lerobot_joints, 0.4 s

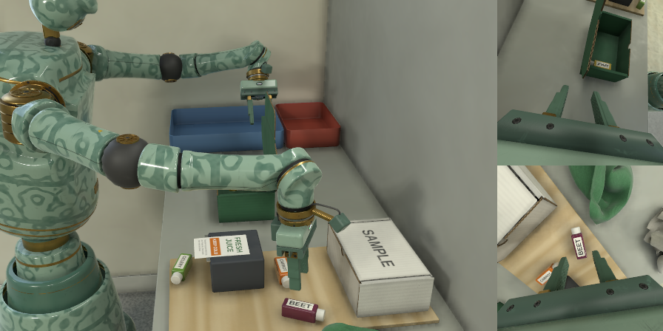R joints 97 50 -88 45 118 -100 52, 613 -521 109, 6 -3 -100, -43 -90 0, 46. L joints 85 33 -58 62 133 -107 -31, 633 188 163, -1 -58 -82, -100 1 0, 44. Torso joints 247. Base. Camera 438 -1324 714, 9 90 -42, 99 -11 -1
{"right_j1.pos": 97.2, "right_j2.pos": 49.8, "right_j3.pos": -88.0, "right_j4.pos": 45.0, "right_j5.pos": 118.5, "right_j6.pos": -100.4, "right_j7.pos": 51.6, "right_grip.pos": 41, "left_j1.pos": 84.5, "left_j2.pos": 32.9, "left_j3.pos": -57.8, "left_j4.pos": 61.9, "left_j5.pos": 132.5, "left_j6.pos": -106.7, "left_j7.pos": -31.5, "left_grip.pos": 40, "t1.pos": 247.4, "forward.pos": 0.0, "left.pos": 0.0, "turn_left.pos": 0.0}

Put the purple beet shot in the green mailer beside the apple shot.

{"right_j1.pos": 90.5, "right_j2.pos": 45.8, "right_j3.pos": -86.8, "right_j4.pos": 38.4, "right_j5.pos": 114.8, "right_j6.pos": -92.5, "right_j7.pos": 45.2, "right_grip.pos": 41, "left_j1.pos": 84.5, "left_j2.pos": 33.0, "left_j3.pos": -57.8, "left_j4.pos": 62.0, "left_j5.pos": 132.5, "left_j6.pos": -106.7, "left_j7.pos": -31.4, "left_grip.pos": 40, "t1.pos": 247.4, "forward.pos": 0.0, "left.pos": 0.0, "turn_left.pos": 0.0}
